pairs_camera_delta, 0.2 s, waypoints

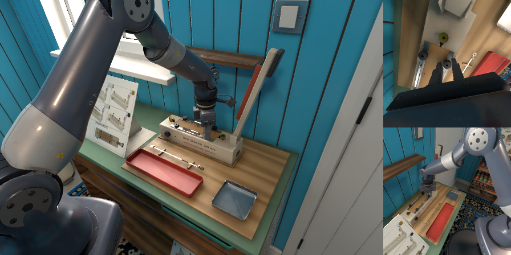R 56 23 805, 6 81 59, 10 58 -81, 24. Base. Camera 600, -6 -81 -59

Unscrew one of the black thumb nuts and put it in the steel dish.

position x=+0 y=+0 z=+0 rotation rx=+1.8 ry=+23.6 rz=+17.0 | base forward=+0 left=+0 turn_left=+0.0
